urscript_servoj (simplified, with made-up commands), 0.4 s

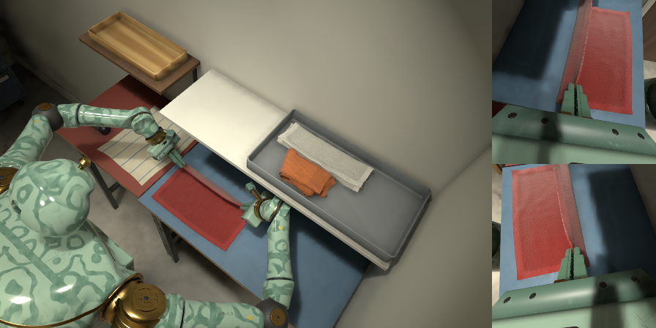R joints 70 52 -60 94 -106 81 -84, 552 -201 851, 9 59 -80, 99 1 12, 3. L joints 85 43 -83 98 -98 60 -62, 546 87 852, 10 -63 -77, -99 -1 -13, 3. Torso joints 234. Base. Camera 96 -479 1960, 45 29 -84, 60 -80 5
right: servoj([1.2146, 0.9073, -1.0504, 1.6462, -1.8472, 1.4158, -1.4685])
right: rq_move(249)
left: servoj([1.4758, 0.7576, -1.4547, 1.7095, -1.7172, 1.0489, -1.0880])
left: rq_move(249)
set_torso([0.234])
set_base([0.000, 0.000, 0.0000])

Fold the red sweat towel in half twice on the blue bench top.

right: servoj([1.0411, 1.1136, -0.9837, 1.9935, -1.8652, 1.2081, -1.3117])
right: rq_move(252)
left: servoj([1.4287, 0.8920, -1.4851, 2.0388, -1.9658, 0.9269, -0.8085])
left: rq_move(255)
set_base([0.000, 0.000, -0.0001])
